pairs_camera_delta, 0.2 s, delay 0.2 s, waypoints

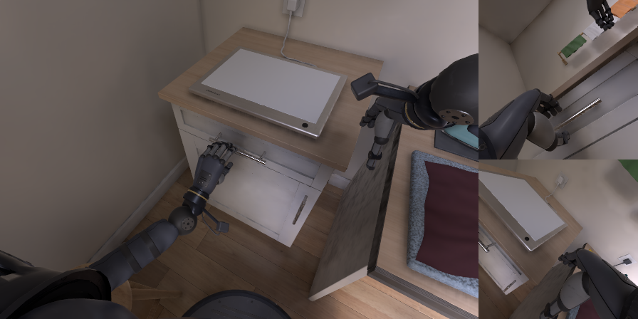R 264 -37 461, 0 62 79, 26 -76 59, 96, tips 15 -12 123, 21 106 124, 4 106 125, -13 107 122, -28 104 102. L -25 -5 674, 45 -41 79, -18 83 53, 40, tips 15 -20 125, 21 -74 125, 4 -74 125, -12 -75 122, -28 -77 109. Base. Head 15 52. Camera 1243, 0 -61 -79

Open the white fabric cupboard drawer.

R: position x=+0 y=+0 z=+1 | L: position x=+15 y=-18 z=+26 rotation rx=-0.5 ry=-0.4 rz=+0.4 grip=-1 thumb thumb_x=+0 thumb_y=+0 thumb_z=+0 index index_x=+0 index_y=+0 index_z=+0 middle middle_x=+0 middle_y=+0 middle_z=+0 ring ring_x=+0 ring_y=+0 ring_z=+0 little little_x=+0 little_y=+0 little_z=+0 | head pan=+0.2 tilt=+0.0
